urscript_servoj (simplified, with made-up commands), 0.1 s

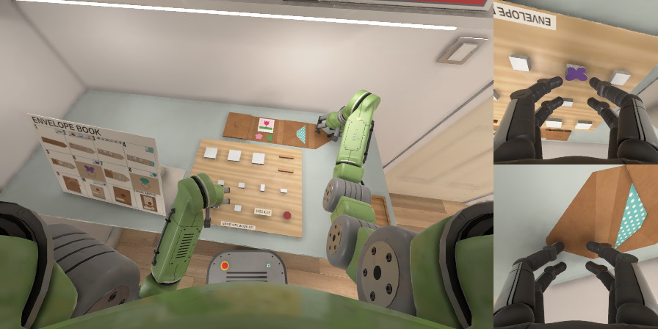R joints 19 23 20 66 156 107 57, 656 -351 27, 38 6 -92, 29 94 18, 32, tips 19 -24 147, 18 24 147, -18 24 147, -18 -24 146. L joints -25 -40 37 125 122 133 63, 339 116 43, 32 1 -95, -2 100 1, 39, tips 18 28 146, 18 -28 147, -18 -28 147, -18 28 147. Torso joints 682. Base. Head 0 60. Camera 98 -1 692, 50 0 -87, 0 -100 0
right: servoj([0.3380, 0.4036, 0.3490, 1.1468, 2.7282, 1.8753, 0.9904])
right: rq_move(190)
right: set_thumb([0.019, -0.024, 0.147])
right: set_index([0.018, 0.024, 0.147])
right: set_middle([-0.018, 0.024, 0.147])
right: set_ring([-0.018, -0.024, 0.146])
left: servoj([-0.4425, -0.6946, 0.6413, 2.1863, 2.1289, 2.3287, 1.1052])
left: rq_move(175)
left: set_thumb([0.018, 0.028, 0.146])
left: set_index([0.018, -0.028, 0.147])
left: set_middle([-0.018, -0.028, 0.147])
left: set_ring([-0.018, 0.028, 0.147])
set_torso([0.682])
set_base([0.000, 0.000, 0.0000])
set_head([-0.0010, 1.0496])

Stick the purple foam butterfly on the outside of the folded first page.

right: servoj([0.3389, 0.4038, 0.3465, 1.1462, 2.7333, 1.8695, 0.9919])
right: rq_move(188)
right: set_thumb([0.019, -0.025, 0.147])
right: set_index([0.018, 0.024, 0.146])
right: set_middle([-0.018, 0.024, 0.146])
left: servoj([-0.4441, -0.6937, 0.6411, 2.1849, 2.1282, 2.3294, 1.1059])
left: rq_move(181)
left: set_thumb([0.018, 0.026, 0.146])
left: set_index([0.018, -0.025, 0.147])
left: set_middle([-0.018, -0.025, 0.147])
left: set_ring([-0.018, 0.025, 0.147])
set_head([-0.0007, 1.0481])
